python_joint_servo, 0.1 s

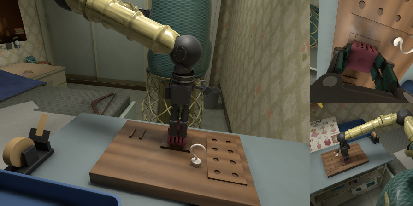R joints 102 10 69 94 -78 -71 -16, 695 164 100, 0 0 -100, 100 9 0, 58. Torso joints 621. Camera 1222 244 417, -87 -27 -41, -30 95 2
arm.servo_j([1.783, 0.172, 1.201, 1.636, -1.368, -1.232, -0.276])
arm.gripper.move(0.058)
torso.move(0.621)

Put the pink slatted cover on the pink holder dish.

arm.gripper.move(0.068)
